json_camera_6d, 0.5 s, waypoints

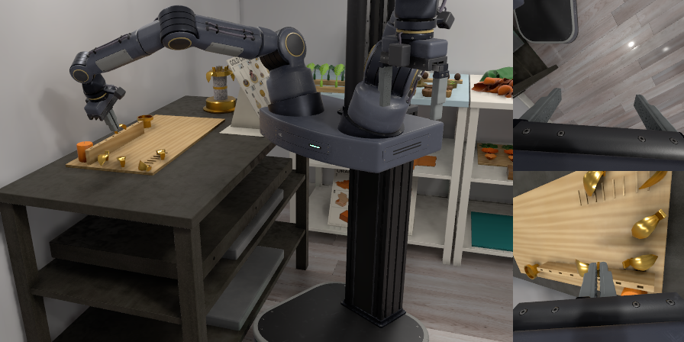R -437 -138 1707, 18 67 72, -31 73 -61, 4. L 276 -118 1005, 3 93 36, 54 29 -79, 110. Base. Camera 581, -3 -93 -35
{"right": {"position": [-0.437, -0.138, 1.707], "rotation": [0.935, 0.108, -0.339, -0.305, 0.733, -0.608], "gripper": 0.004}, "left": {"position": [0.276, -0.118, 1.005], "rotation": [0.839, -0.217, 0.500, 0.544, 0.286, -0.789], "gripper": 0.110}, "base": [0.000, 0.000, 0.000]}

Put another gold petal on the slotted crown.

{"right": {"position": [-0.437, -0.147, 1.704], "rotation": [0.934, 0.108, -0.340, -0.305, 0.735, -0.606], "gripper": 0.000}, "left": {"position": [0.276, -0.118, 1.005], "rotation": [0.839, -0.218, 0.499, 0.544, 0.285, -0.789], "gripper": 0.110}, "base": [0.000, 0.000, 0.000]}
